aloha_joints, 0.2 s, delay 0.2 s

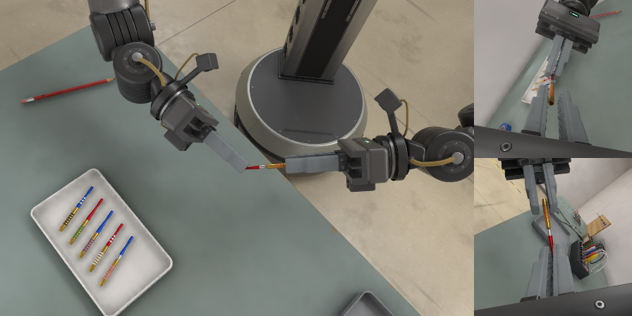R joints 97 67 -117 95 14 25 -154, 644 -327 125, 60 79 -12, 44 -20 87, 3. L joints 81 -8 -65 46 -41 20 2, 645 -249 141, 6 -97 -25, -58 17 -79, 13. Torso joints 570. Camera 875 -381 636, -42 9 -90, -4 99 11
[1.413, -0.148, -1.137, 0.811, -0.709, 0.351, 0.028, 0.12, 1.696, 1.170, -2.048, 1.656, 0.237, 0.444, -2.688, 0.03, 0.570]

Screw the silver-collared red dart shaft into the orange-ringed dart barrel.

[1.358, -0.216, -0.845, 0.704, -0.928, 0.203, 0.679, 0.12, 1.566, 1.169, -2.021, 1.674, 0.459, 0.370, -2.848, 0.00, 0.570]
